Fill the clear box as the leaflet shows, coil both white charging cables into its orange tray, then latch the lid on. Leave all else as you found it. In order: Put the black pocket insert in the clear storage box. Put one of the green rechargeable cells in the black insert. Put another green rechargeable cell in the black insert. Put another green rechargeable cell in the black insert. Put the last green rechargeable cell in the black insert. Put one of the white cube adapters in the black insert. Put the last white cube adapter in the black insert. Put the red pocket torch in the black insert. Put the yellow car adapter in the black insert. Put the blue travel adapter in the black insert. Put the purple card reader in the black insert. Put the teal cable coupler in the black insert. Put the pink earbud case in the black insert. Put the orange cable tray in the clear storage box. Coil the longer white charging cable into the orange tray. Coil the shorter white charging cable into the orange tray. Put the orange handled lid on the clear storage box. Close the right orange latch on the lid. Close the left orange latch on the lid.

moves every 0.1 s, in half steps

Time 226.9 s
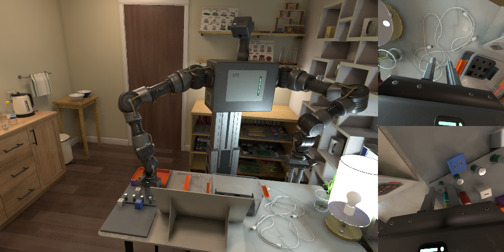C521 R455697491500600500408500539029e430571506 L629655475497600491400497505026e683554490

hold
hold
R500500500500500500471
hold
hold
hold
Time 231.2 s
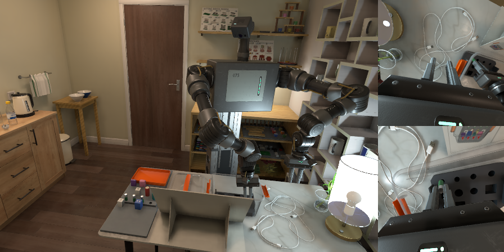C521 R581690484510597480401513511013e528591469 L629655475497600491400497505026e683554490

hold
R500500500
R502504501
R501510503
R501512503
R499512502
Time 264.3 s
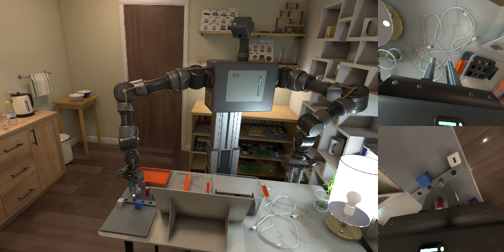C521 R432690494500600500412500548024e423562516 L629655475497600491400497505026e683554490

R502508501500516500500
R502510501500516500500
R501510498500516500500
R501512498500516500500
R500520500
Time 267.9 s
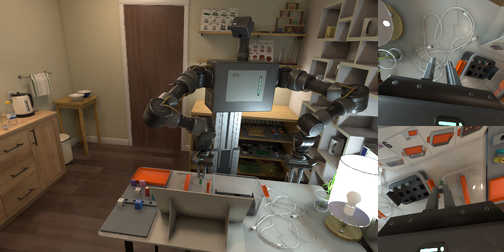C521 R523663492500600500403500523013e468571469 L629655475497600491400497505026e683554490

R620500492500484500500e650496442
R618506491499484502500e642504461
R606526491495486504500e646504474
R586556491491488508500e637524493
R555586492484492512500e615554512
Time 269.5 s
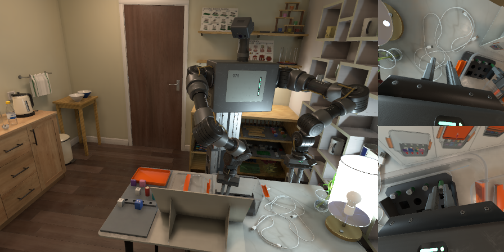C521 R550690488485597484402487512013e522589467 L629655475497600491400497505026e683554490

R502506501
R501510503
R501512503
R500512500
R500512500
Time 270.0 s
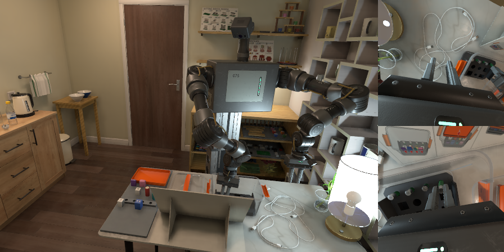C521 R550693488485597483402487512013e522591468 L629655475497600491400497505026e683554490

R502508501
hold
R502500504
R502500504
R502500501506500497500
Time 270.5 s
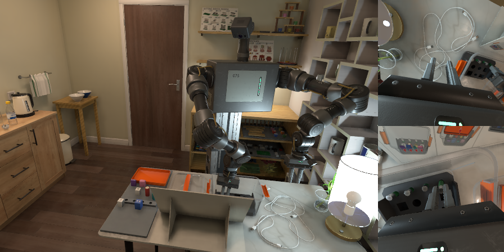C521 R551694489485597483402487512013e522592468 L629655475497600491400497505026e683554490

R499502497514500492500
R496502495518500489500
R494502494516500488500
R496502495513500489500
R498504496512500491500
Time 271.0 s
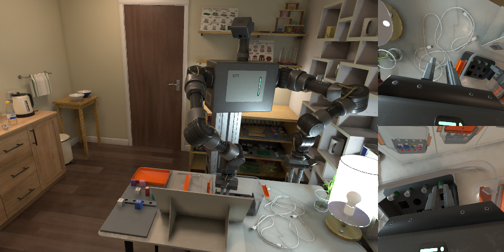C521 R550694488493600495401494511013e511589466 L629655475497600491400497505026e683554490

R498508496508500493500
R499510497507500495500
R498510499
R498510499
R500510500
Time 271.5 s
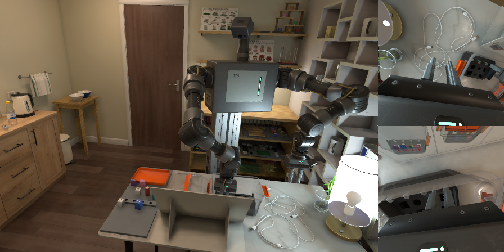C521 R550697487497600500401497511013e507590467 L629655475497600491400497505026e683554490

R500512500
R500508500
hold
R500502500
hold
hold
R500500500
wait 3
R500500500500500500510
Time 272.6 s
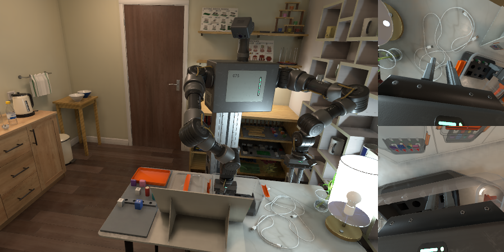C521 R550698487497600500401497511013e507591467 L629655475497600491400497505026e683554490

R500500500500500500506
hold
hold
hold
hold
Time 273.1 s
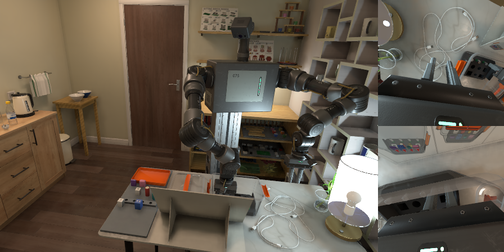C521 R550698487497600500401496511019e507591467 L629655475497600491400497505026e683554490

R500490500
R500466500
R498438499499500497500
R496408500500500496500
R477400501500502496522
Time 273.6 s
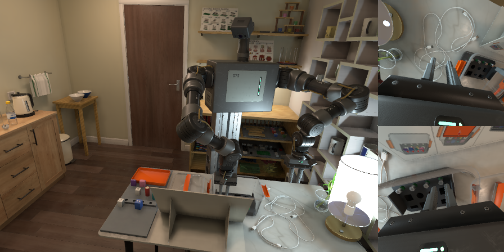C521 R549684487499600500401499511019e504584464 L629655475497600491400497505026e683554490

R446412502e437434481
R415442500501502498500e411448495
R393474499500502500500e384466510
R383500500500504500500e373486529
R377510502e368488542
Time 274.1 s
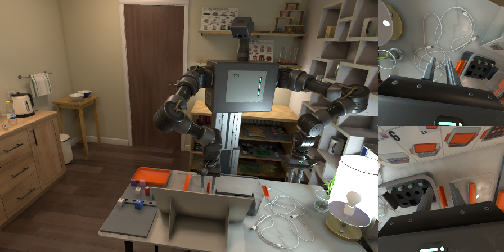C521 R526675487500600500401500513041e481573464 L629655475497600491400497505026e683554490

R380512501500504500500e364492558
R382512502e361496575
R382512502500504500500
R380512501
R381512499500504500500
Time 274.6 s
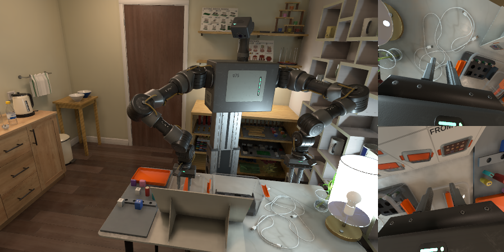C521 R495678488500600500401500516041e448570483 L629655476497600491400497505026e683554490

R383510500
R381510499500504500500
R383510500
R383512500500502500500
R383512500500502500500
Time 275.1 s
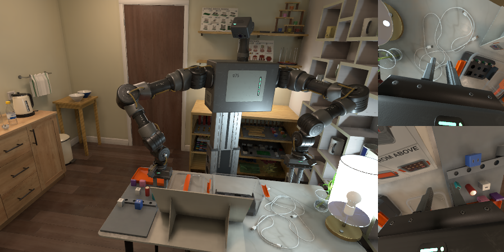C521 R465681488500600500402500518041e430564503 L629655476497600491400497505026e683554490

R381512499500504500500
R383510500
R384510498497504501500
R383510500
R383510500500504500500
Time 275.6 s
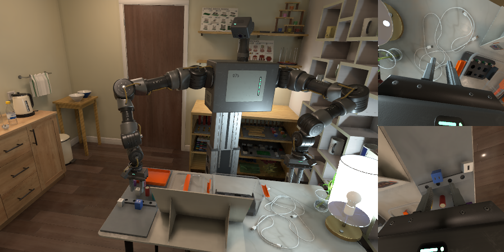C521 R435684488500600500402500521041e423560515 L629655476497600491400497505026e683554490

R383512500
R397516499500502500500
R431528500499502502500
R466530499
R488522500
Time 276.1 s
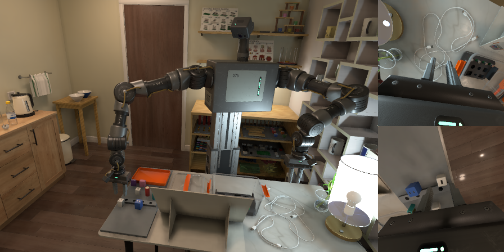C521 R416689488500600500403500523041e423563515 L629655475497600491400497505026e683554490

R496508500
hold
hold
R502512501
R501526498500502500500
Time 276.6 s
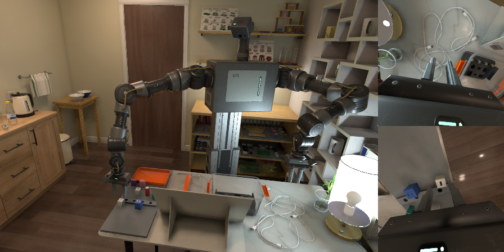C521 R416691488500600500403500523041e424564514 L629655476497600491400497505026e683554490

R501536498
R499536497
R501532498
R502526501
R500516500
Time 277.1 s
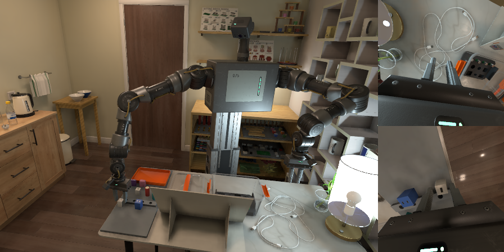C521 R416700487500600500403500524041e428572511 L629655475497600491400497505026e683554490

R500508500
hold
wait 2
R500498500500500500460
hold
R500500500
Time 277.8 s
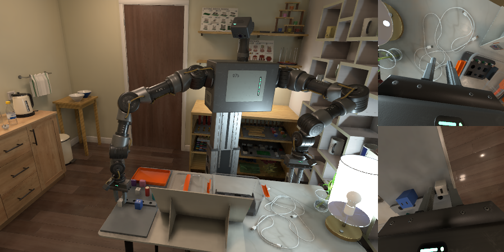C521 R416700487500600500403500524027e428573510 L629655475497600491400497505026e683554490

hold
hold
hold
R502486501
R503464502
R515436502
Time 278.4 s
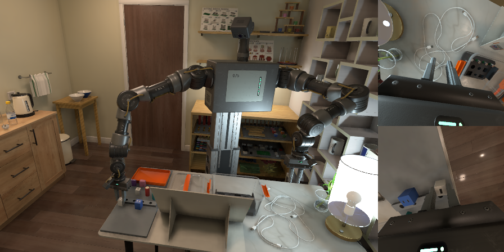C521 R416697487500600500403500524026e427570512 L629655475497600491400497505026e683554490

R536416502
R562416505
R586432507501498498500
R602454507
R612470506501498498500
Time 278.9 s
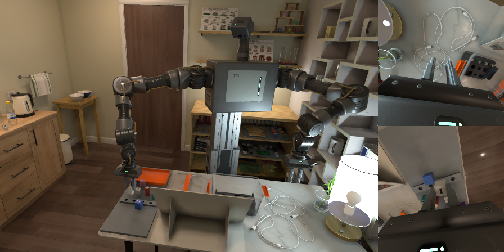C521 R433679489500600499403500523026e421557520 L629655476497600491400497505026e683554490

R613478507500498500500
R615480508500496500500
R614480510
R615480508
R613480507503498499500
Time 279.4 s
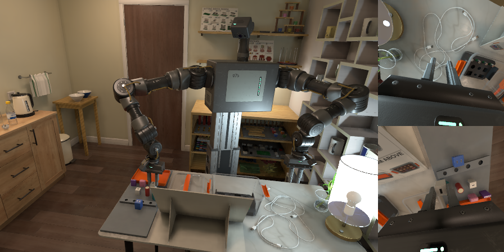C521 R461674490500600499402500521026e424560513 L629655476497600491400497505026e683554490

R613480507e539524430
R612482509500496500500e550524420
R613482507
R615482508
R615484508502498501500
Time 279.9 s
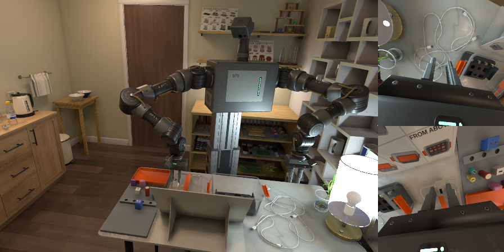C521 R490669492500600499402500519026e437567493 L629655475497600491400497505026e683554490

R615486508
R616488506500496500500
R613490507e630524413
R613492507
R615494508502498501500
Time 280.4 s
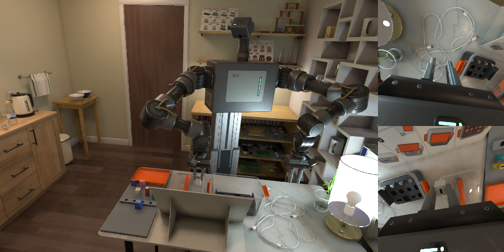C521 R519666493500600499401500516026e468575470 L629655475497600491400497505026e683554490

R616494506e654496440
R616496506500498500500e654488452
R614498505500498500500e644490469
R613500507500496500500e640486480
R614498505e634484491
